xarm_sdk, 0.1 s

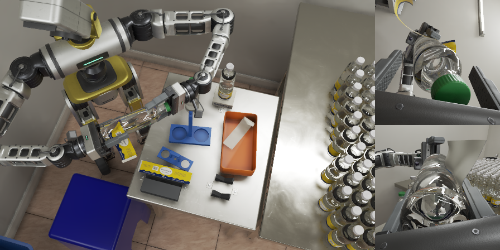R 417 -19 367, 7 99 12, 96 -10 26, 61. L 422 80 380, 14 -99 6, 2 6 100, 95. Base. Camera 932 -62 1393, -38 20 -90, 47 88 0
right.set_servo_cartesian([417.0, -18.9, 367.0, 64.9, -73.5, -159.9])
right.set_gripper_position(468)
left.set_servo_cartesian([422.4, 79.6, 380.1, 86.8, 1.6, 8.2])
left.set_gripper_position(736)
base.move(0.0, 0.0, 0.0)

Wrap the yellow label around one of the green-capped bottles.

right.set_servo_cartesian([420.0, -17.1, 372.4, 72.4, -73.9, -165.0])
right.set_gripper_position(161)
left.set_servo_cartesian([421.6, 80.9, 380.4, 88.3, 0.9, 4.2])
